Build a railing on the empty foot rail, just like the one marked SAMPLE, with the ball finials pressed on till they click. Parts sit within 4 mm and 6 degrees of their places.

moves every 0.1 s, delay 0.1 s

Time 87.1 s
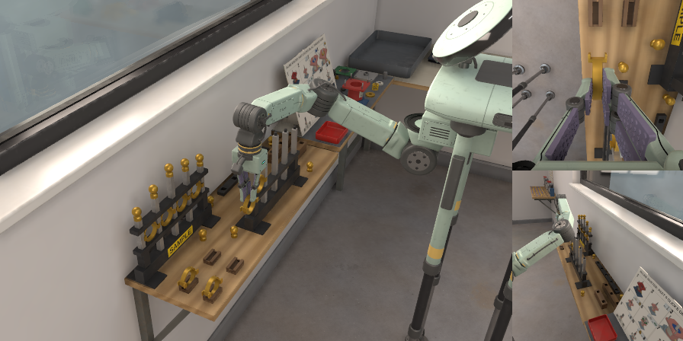C533 R496722568499600500411499545011e550681640

R518466538
R518466539
R517467539
R517467540
R515470543
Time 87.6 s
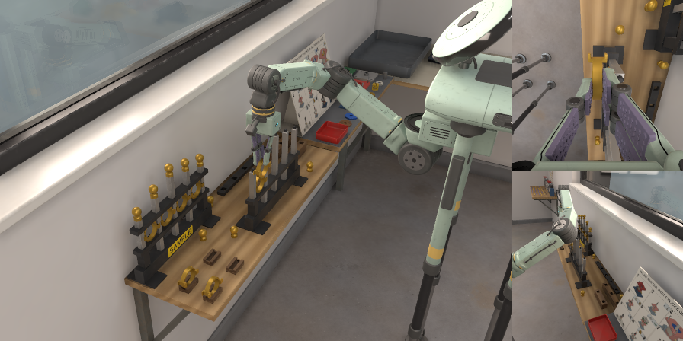C533 R505704588499600500411499545011e561673654

R512475546
R508485547
R504493545
R501500536
R500503523
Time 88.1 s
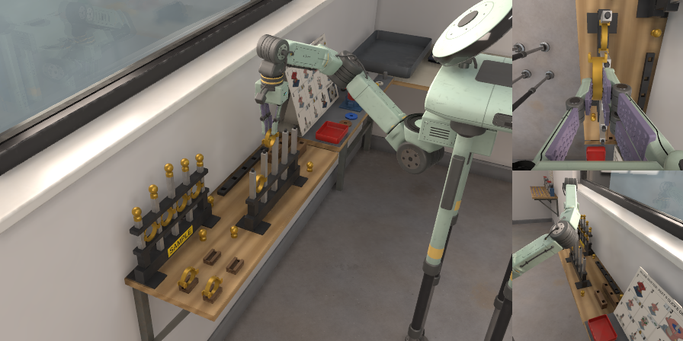C533 R509695611500600500411500546011e571672667

R500503511
hold
hold
hold
R499505500500501500500
R499511499
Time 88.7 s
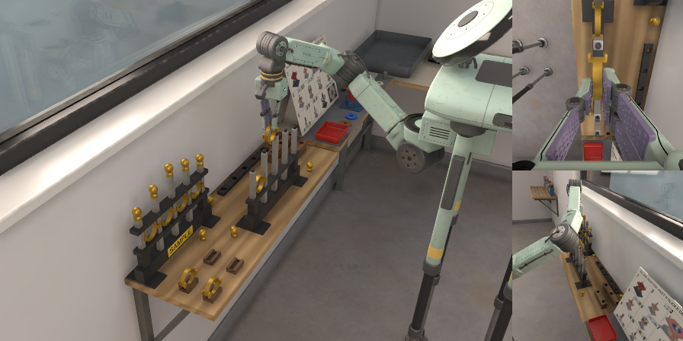C533 R509696615500600500411500545011e572673668

R499515500
R500518500
R500525500
R500532500
R500536501
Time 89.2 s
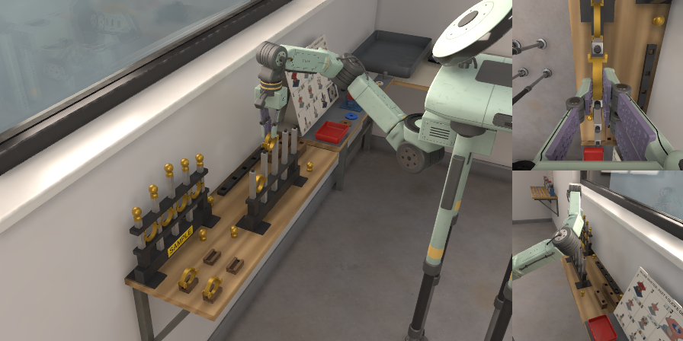C533 R509707615500600500411500546011e572679672

R500536500
R500536500
R500535500
R500530500
R500524500
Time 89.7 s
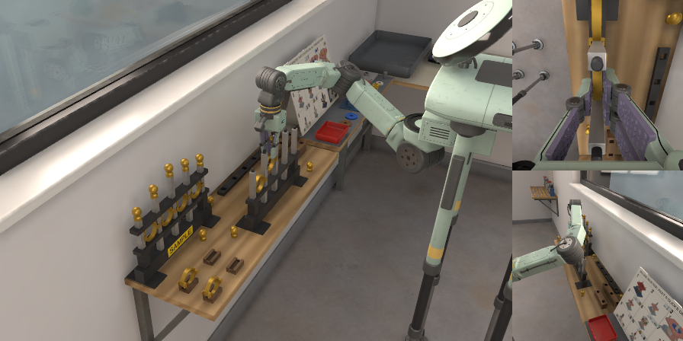C533 R509725615500600500411500546011e571687677

R500516500
R500510500
hold
hold
R500502500500500499514
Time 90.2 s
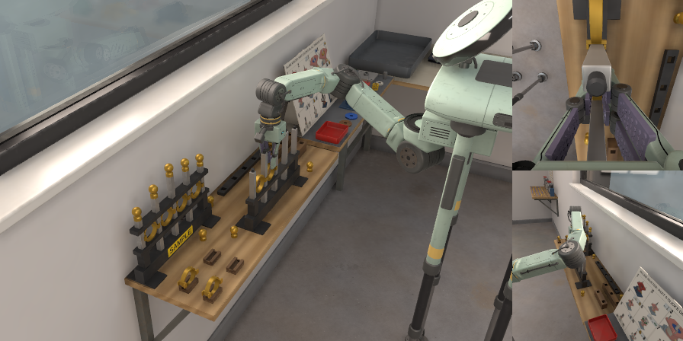C533 R509731615500600500411500546011e571689678

hold
hold
hold
hold
hold
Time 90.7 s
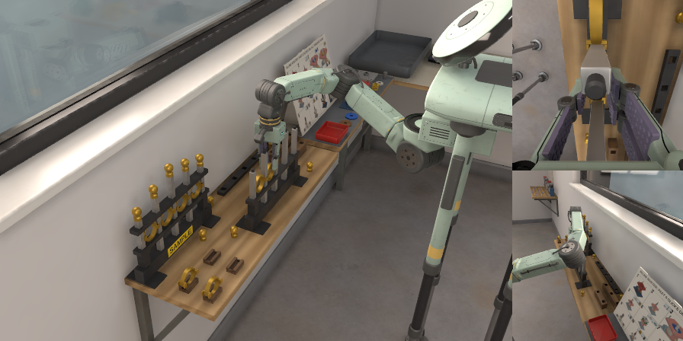C533 R509732615500600500411500546025e571689678

R500498500
R500489500
R501479499
R504474497
R507474495
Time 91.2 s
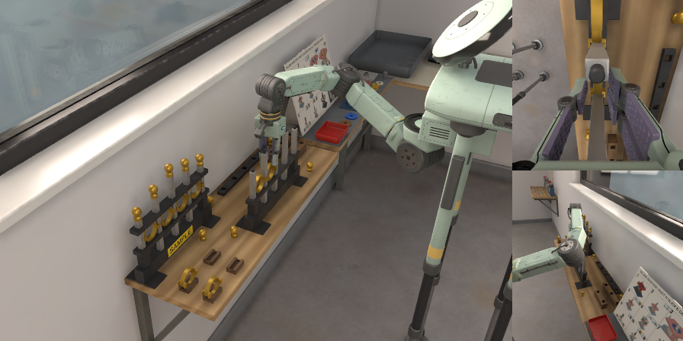C533 R510725615500600500411500546025e572686677

R512478493
R516483491
R518490489
R517496485
R515505476
